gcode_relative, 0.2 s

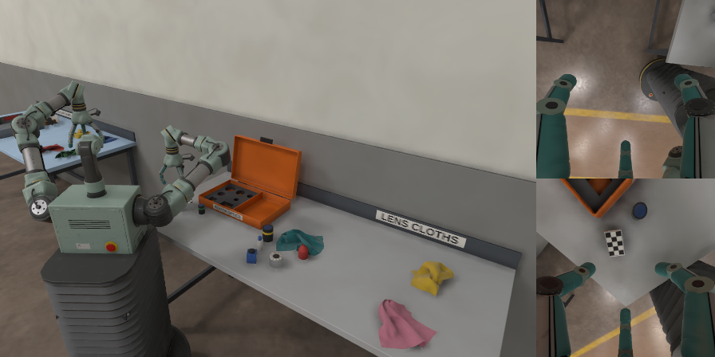R 453 -173 182, -1 0 -100, -96 29 1, 94, tips 0 -55 146, 47 27 147, -47 27 147. L 493 252 375, 0 0 -100, 0 -100 0, 142, tips 0 82 147, 71 -41 147, -71 -41 147. Base. Camera -1145 -650 966, 90 1 -43, 1 -100 1

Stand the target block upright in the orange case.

T1 G91 G1 X9.9 Y-5.3 Z-17.5 A0.0 B0.1 C7.9 S94.3
